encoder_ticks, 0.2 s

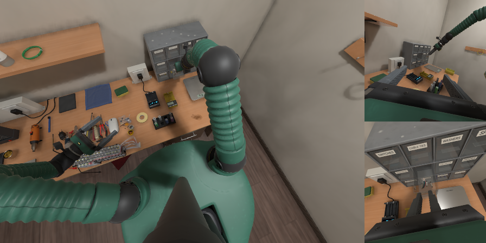R joints -10 33 -18 101 53 17 127, 657 -218 221, 58 4 -81, 6 -100 0, 21. L joints 58 45 5 120 65 87 14, 411 271 254, 52 -84 -12, -85 -53 -3, 110. Torso joints 628. Base. Camera 85 -17 839, 34 -13 -93, -35 -94 0
1937,2429,1843,3199,2647,2241,3494,21,2709,2555,2100,3410,2791,3035,2206,110,628,0,0,2048

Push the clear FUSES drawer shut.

2065,2416,2015,3273,2750,2103,3366,21,2707,2555,2101,3410,2793,3033,2207,110,628,0,0,2048
